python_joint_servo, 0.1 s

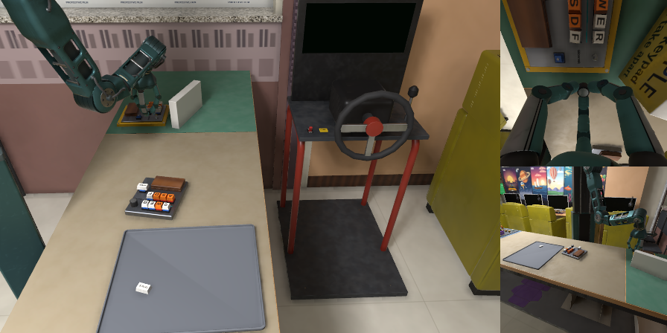R joints -26 15 93 41 -104 102, 394 228 872, 0 -1 -100, 43 -90 1, 16, tips 0 -17 152, 14 8 152, -13 8 152. Torso joints 741. Base. Camera -61 -949 1495, 50 64 -58, 79 -62 1
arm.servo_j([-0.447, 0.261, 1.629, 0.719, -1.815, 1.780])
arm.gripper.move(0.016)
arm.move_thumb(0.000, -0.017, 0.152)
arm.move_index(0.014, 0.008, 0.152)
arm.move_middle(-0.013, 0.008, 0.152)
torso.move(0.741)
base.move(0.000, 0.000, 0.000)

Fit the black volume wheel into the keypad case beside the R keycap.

arm.servo_j([-0.450, 0.357, 1.459, 0.716, -1.748, 1.745])
arm.gripper.move(0.001)
arm.move_thumb(0.000, -0.013, 0.151)
arm.move_index(0.009, 0.004, 0.150)
arm.move_middle(-0.009, 0.005, 0.150)
